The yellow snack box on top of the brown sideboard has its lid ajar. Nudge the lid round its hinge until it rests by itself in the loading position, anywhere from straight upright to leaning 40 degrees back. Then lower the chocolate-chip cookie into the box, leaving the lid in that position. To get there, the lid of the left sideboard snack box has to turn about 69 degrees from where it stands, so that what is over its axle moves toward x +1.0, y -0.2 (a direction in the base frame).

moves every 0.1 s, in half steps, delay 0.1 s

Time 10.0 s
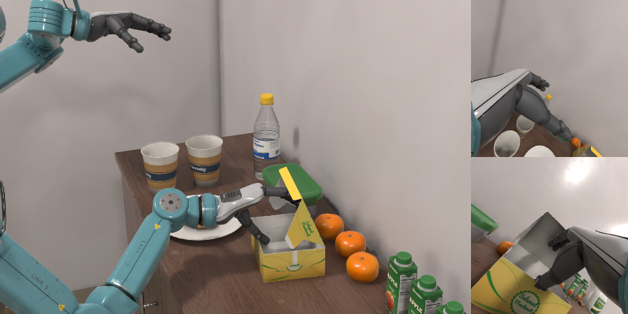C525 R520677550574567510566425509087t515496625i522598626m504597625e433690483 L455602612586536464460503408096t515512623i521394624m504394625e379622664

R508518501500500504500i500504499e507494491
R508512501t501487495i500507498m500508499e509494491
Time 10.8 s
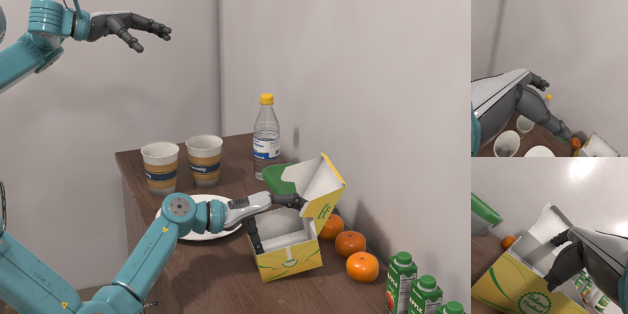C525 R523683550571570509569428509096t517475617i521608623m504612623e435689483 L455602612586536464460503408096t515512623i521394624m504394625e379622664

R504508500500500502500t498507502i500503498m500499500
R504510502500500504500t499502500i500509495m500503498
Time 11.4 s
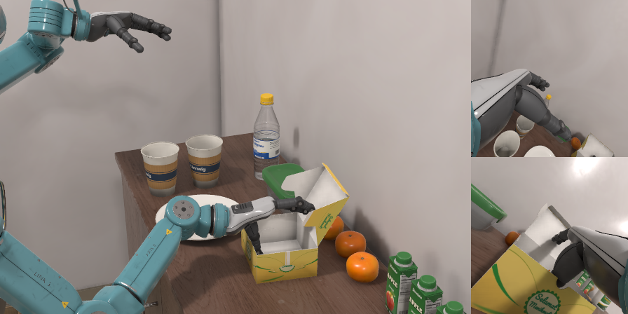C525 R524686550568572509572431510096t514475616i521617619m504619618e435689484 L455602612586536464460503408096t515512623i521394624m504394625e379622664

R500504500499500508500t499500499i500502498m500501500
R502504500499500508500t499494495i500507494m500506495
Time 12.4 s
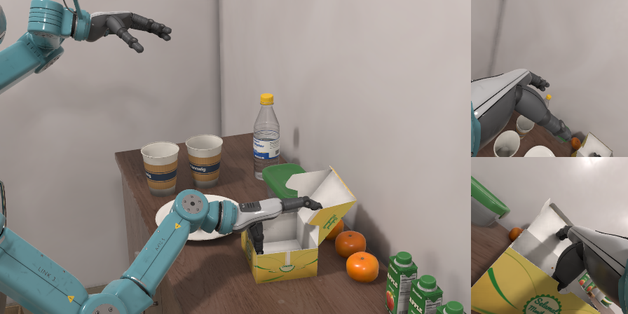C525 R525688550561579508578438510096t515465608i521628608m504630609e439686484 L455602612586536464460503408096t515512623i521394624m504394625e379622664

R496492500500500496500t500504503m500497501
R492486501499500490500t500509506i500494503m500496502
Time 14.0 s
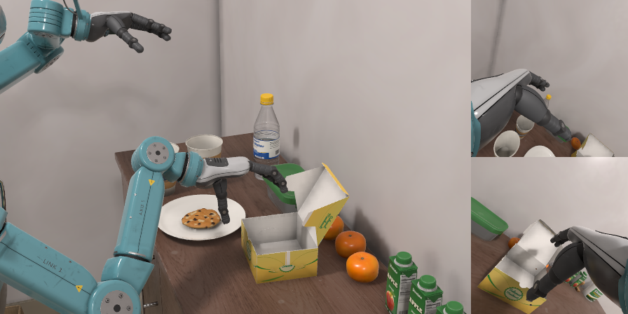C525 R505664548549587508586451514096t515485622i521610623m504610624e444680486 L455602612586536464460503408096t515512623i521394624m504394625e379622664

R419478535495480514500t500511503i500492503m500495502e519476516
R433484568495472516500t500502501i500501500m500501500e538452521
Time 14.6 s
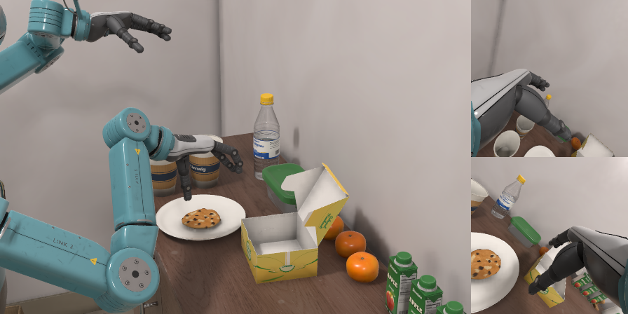C525 R485662566531594513584466542096t515491624i521602625m504606625e452670490 L455602612586536464460503408096t515512623i521394624m504394625e379622664

R487526559491464517500i500503499e520462504
R490534553491466517500e509480511
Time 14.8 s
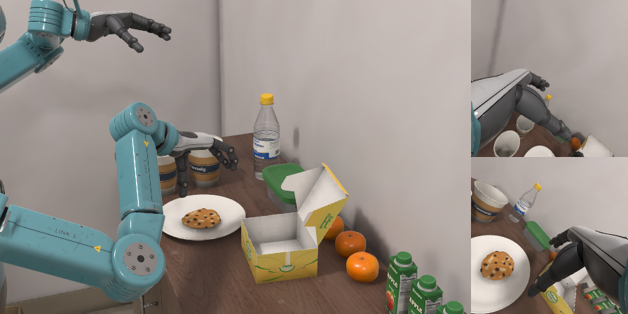C525 R483664573524596513580473554096t515488623i521604625m504607625e455664491 L455602612586536464460503408096t515512623i521394624m504394625e379622664

R490546551489468517500
R488556549489470517500
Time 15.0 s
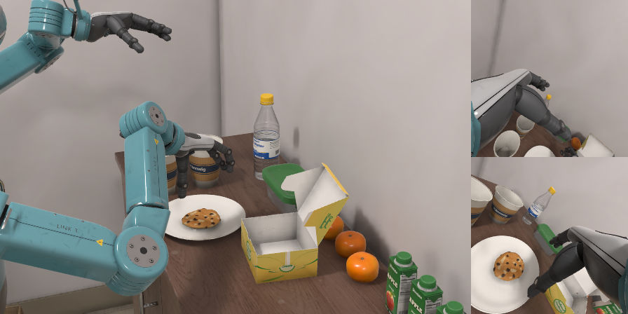C525 R481668579516598511574480564096t515488623i521605624m504607625e456662492 L455602612586537464460503408096t515512623i521394624m504394625e379622664

R491570541489478517500
R495578533489488515500
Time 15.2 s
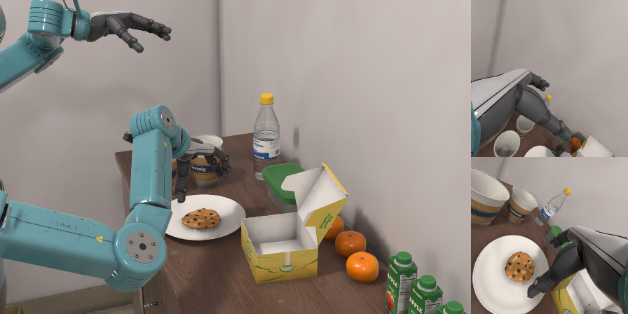C525 R480675583509599508568488573096t515488623i521605624m504607625e455662495 L455602612586536464460503408096t515512623i521394624m504394625e379622664

R496572522491496511500
R495558516493500507500
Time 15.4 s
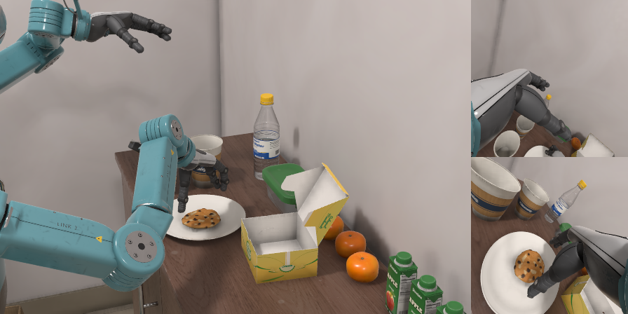C525 R479684586503600504566495575096t515488623i521605624m504607625e454663498 L455602612586537464460503408096t515512623i521394624m504394625e379622664

R499534508
R500512504498500502500
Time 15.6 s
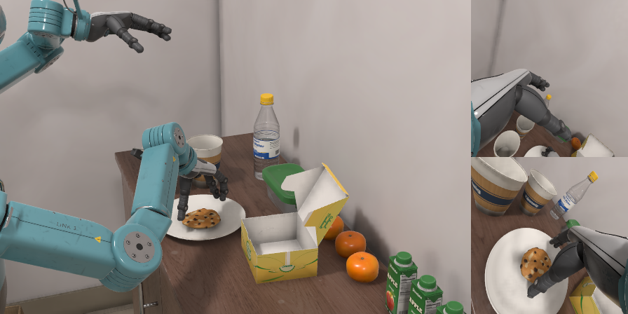C525 R478689588501600501566498575096t515488623i521605624m504607625e452665500 L455602612586536464460503408096t515512623i521394624m504394625e379622664

hold
hold
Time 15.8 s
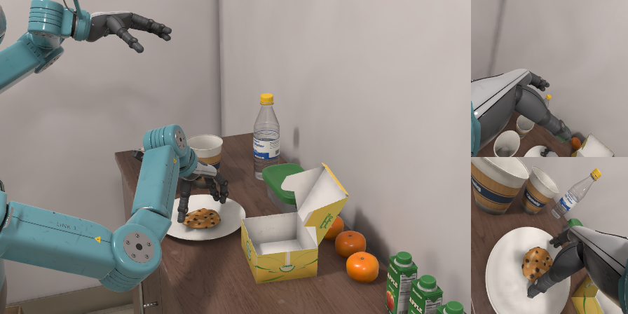C525 R478690588501600501566499575096t515488623i521605624m504607625e452665501 L455602612586536464460503408096t515512623i521394624m504394625e379622664

hold
Ri499500500m500493500
Ri497500500m500467494
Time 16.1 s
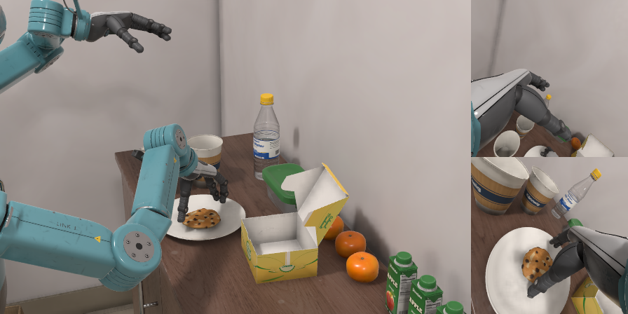C525 R478690588501600501566499575096t515488623i521605624m504607625e452665501 L455602612586536464460503408096t515512623i521394624m504394625e379622664

Ri496500500m501444473
Ri495500499m501449457
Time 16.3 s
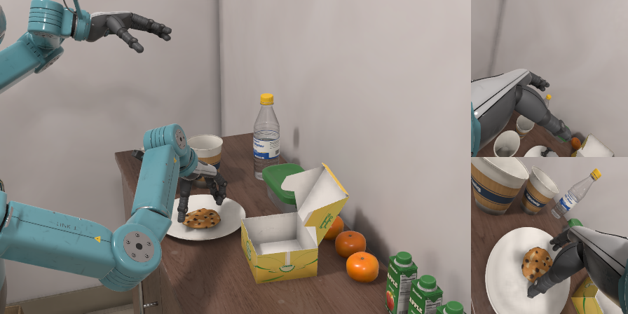C525 R478690588501600501566499575092t515488623i519605624m504584623e452665501 L455602612586536464460503408096t515512623i521394624m504394625e379622664

Rm504472461
Rm502493478
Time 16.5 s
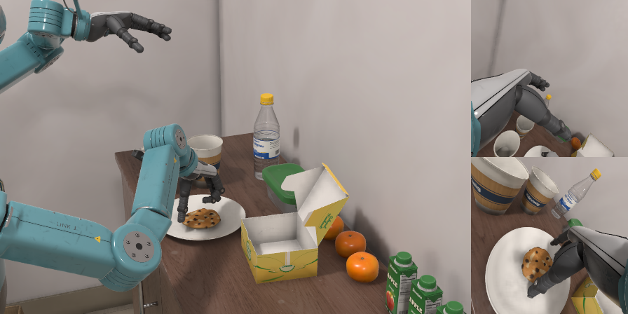C525 R478690588501600501566499575072t515488623i516603625m506547591e452665501 L455602612586536464460503408096t515512623i521394624m504394625e379622664

Rm500497492
Rm500499494
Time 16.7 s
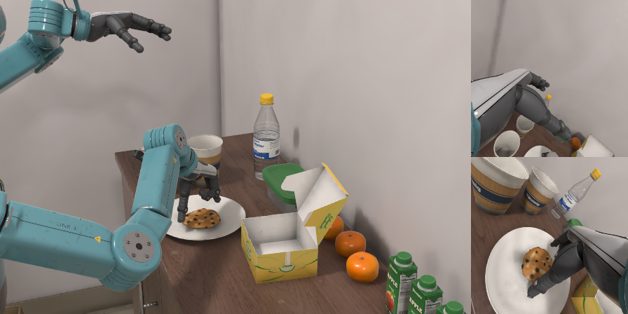C525 R478690588501600501566499575070t515488623i515601625m506545579e452665501 L455602612586536464460503408096t515512623i521394624m504394625e379622664

Rt500502500i500503499
R500504498502500498500
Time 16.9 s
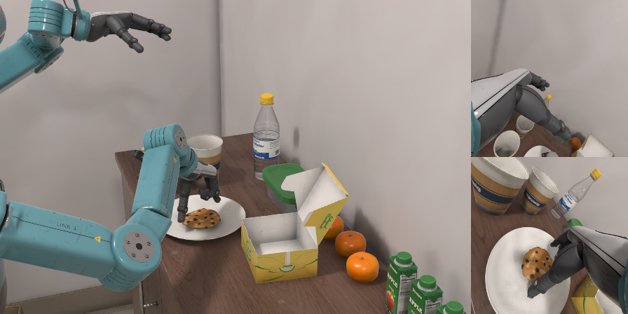C525 R478690588501600501566499575069t515488623i515601625m506543576e452665501 L455602612586536464460503408096t515512623i521394624m504394625e379622664

R502508496
R502512496
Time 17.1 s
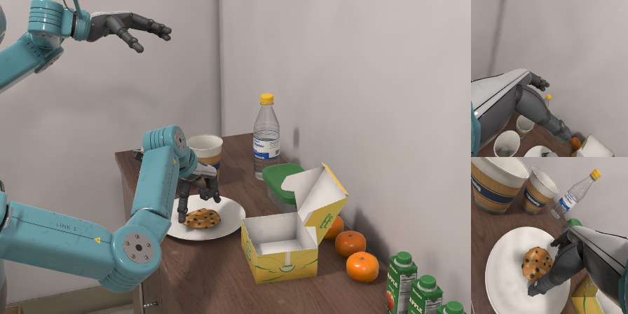C525 R479690588502600501566498575068t515490623i515602625m506544574e452666500 L455602612586536464460503408096t515512623i521394624m504394625e379622664

R502512500
R502512500
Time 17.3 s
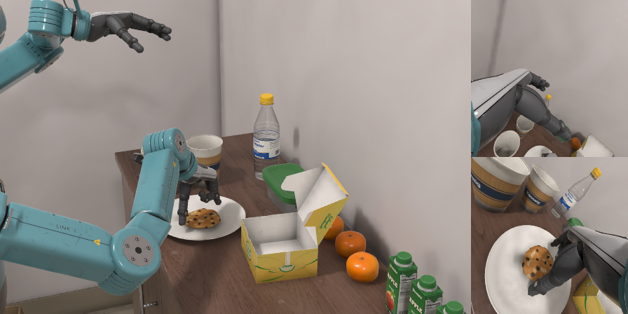C525 R479691587502600502566498575068t515490623i515602625m506544574e452666500 L455602612586536464460503408096t515512623i521394624m504394625e379622664

R500512500
R500512500
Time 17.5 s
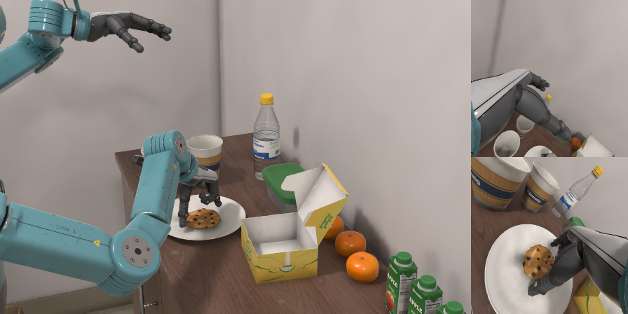C525 R479693587502600502566498575068t515490623i515602625m506544574e452667499 L455602612586536464460503408096t515512623i521394624m504394625e379622664

R500512500
R500510500
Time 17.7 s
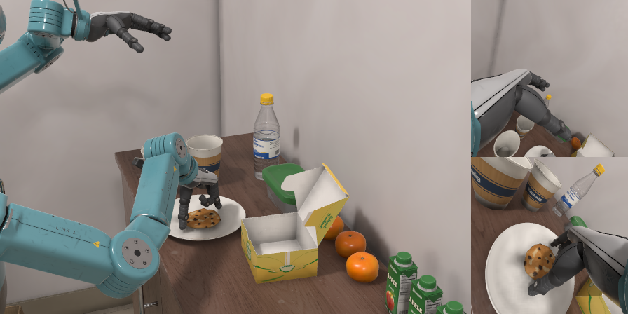C525 R479694587502600501566498575068t515490623i515602625m506544574e451667499 L455602612586536464460503408096t515512623i521394624m504394625e379622664

R500510500
R500512500
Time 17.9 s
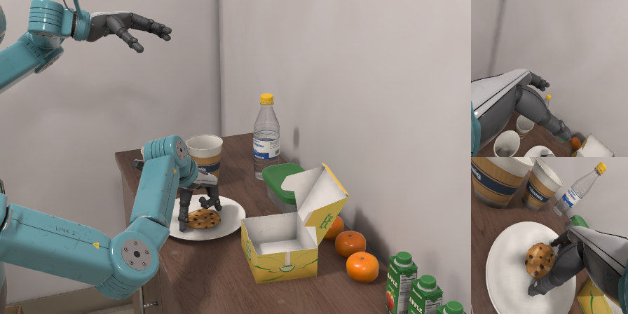C525 R479695587502600501566498575068t515490623i515602625m506544574e451668499 L455602612586536464460503408096t515512623i521394624m504394625e379622664

R500512500
R500500500t500500501
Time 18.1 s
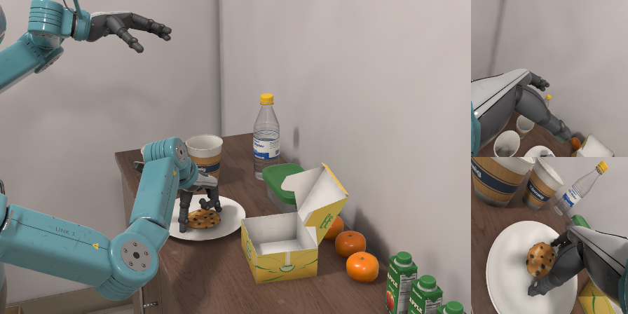C525 R479696587502600502566498575069t515489623i515602625m506544574e451668499 L455602612586536464460503408096t515512623i521394624m504394625e379622664

hold
hold
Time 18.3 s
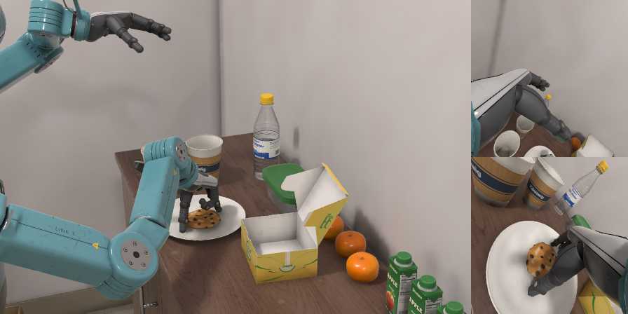C525 R479696587501600501566498575068t515489623i515602625m506544574e451668499 L455602612586536464460503408096t515512623i521394624m504394625e379622664

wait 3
Rt500502500i500499500
Rt500509501i500494500
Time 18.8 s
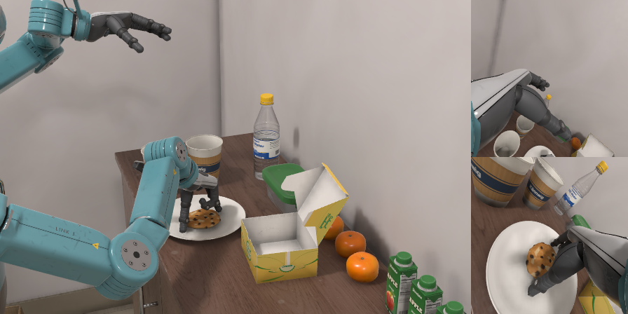C525 R479696587501600501566498575068t515490624i515602625m506544574e451668499 L455602612586536464460503408096t515512623i521394624m504394625e379622664

R500504500t500513501i500489501
Rt500514497i500490499
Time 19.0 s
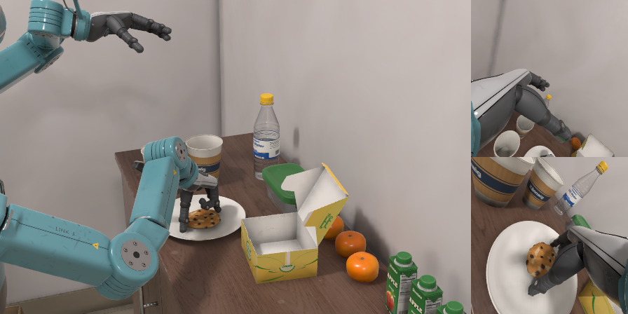C525 R479696587501600501566498575065t515491624i515599626m506544574e451668499 L455602612586536464460503408096t515512623i521394624m504394625e379622664

Rt500514494i500490492
Rt501511496i500494496
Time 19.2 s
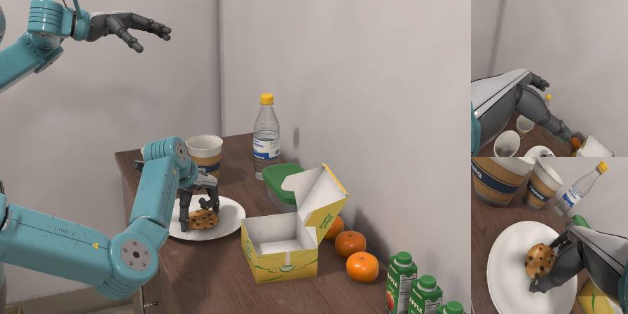C525 R479695587501600501566498575056t515497624i515593626m506544574e451668499 L455602612586536464460503408096t515512623i521394624m504394625e379622664

Rt500504503i501494503m500500498
R500498500t499502505i501492506m500500497
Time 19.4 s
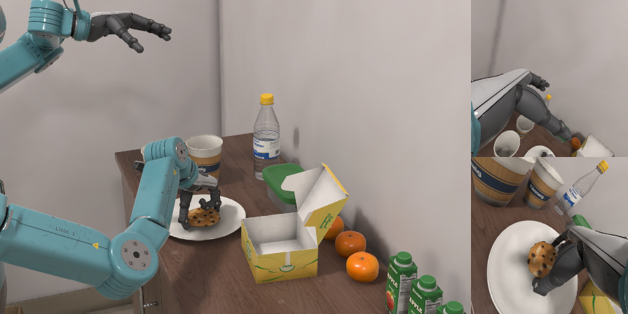C525 R479696587501600501566498575052t516502620i515596620m506544574e451668499 L455602612586536464460503408096t515512623i521394624m504394625e379622664

R500488500i501490504m500500497
R500474498i500490502m500500497
